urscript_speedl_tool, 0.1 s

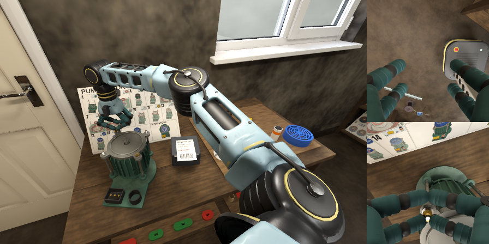R -251 399 480, 2 100 -1, 100 -2 2, 0, tips 19 -6 108, 19 7 108, -19 9 110, -19 -10 110. L -450 332 -227, 0 100 0, 65 0 76, 56, tips 19 36 131, 19 -36 131, -19 -37 131, -19 36 131. Base. Head -49 37. Camera 573, 0 61 79, 100 0 0

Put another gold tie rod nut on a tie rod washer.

speedl(in_tool([0.000, 0.000, 0.000, 0.00, 0.00, 0.00]), a=5) # right
rq_move(235) # right
set_thumb([0.000, -0.050, 0.010]) # right
set_index([0.000, 0.050, 0.010]) # right
set_middle([0.000, 0.050, 0.010]) # right
set_ring([0.000, -0.040, 0.010]) # right
speedl(in_tool([0.000, 0.000, 0.000, 0.00, 0.00, 0.00]), a=5) # left
rq_move(127) # left
set_thumb([0.000, 0.000, 0.000]) # left
set_index([0.000, 0.000, 0.000]) # left
set_middle([0.000, 0.000, 0.000]) # left
set_ring([0.000, 0.000, 0.000]) # left
set_base([0.000, 0.000, 0.00])
set_head([0.00, 0.00])
